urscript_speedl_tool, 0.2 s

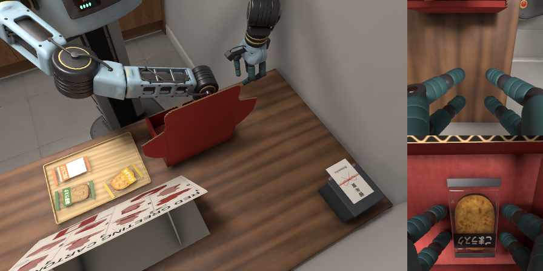R 15 756 472, 0 100 0, 88 0 47, 59, tips 18 -38 131, 19 37 131, -19 37 131, -19 -38 131. L 154 616 578, 0 100 0, -46 0 89, 22, tips 19 19 131, 19 -19 131, -19 -19 131, -19 19 131. Base. Camera 774, 3 87 50, 100 -3 0

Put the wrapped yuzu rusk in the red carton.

speedl(in_tool([0.000, 0.000, 0.000, 0.00, 0.00, 0.00]), a=5) # right
rq_move(113) # right
set_thumb([0.000, 0.000, 0.000]) # right
set_index([0.000, 0.000, 0.000]) # right
set_middle([0.000, 0.000, 0.000]) # right
set_ring([0.000, 0.000, 0.000]) # right
speedl(in_tool([0.000, 0.000, 0.000, 0.00, 0.00, 0.00]), a=5) # left
rq_move(205) # left
set_thumb([0.000, 0.000, 0.000]) # left
set_index([0.000, 0.000, 0.000]) # left
set_middle([0.000, 0.000, 0.000]) # left
set_ring([0.000, 0.000, 0.000]) # left
set_base([0.000, 0.000, 0.00])
